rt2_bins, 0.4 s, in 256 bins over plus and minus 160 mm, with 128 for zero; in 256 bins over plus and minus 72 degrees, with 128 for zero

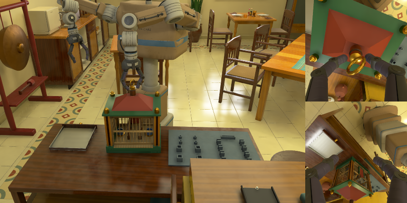R 325 -304 359, 6 24 -97, -96 26 0, 69, tips 0 -43 146, 0 42 147. L 463 150 327, -1 0 -100, -75 66 1, 34, tips 0 26 146, 0 -25 147. Base. Camera 1432 790 854, -78 -42 -47, -47 88 -1

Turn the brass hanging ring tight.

0 128 128 128 128 128 128 115 128 128 128 128 128 128 128 128 128 128 127 191 212 128 123 128 128 134 128 128 128 128
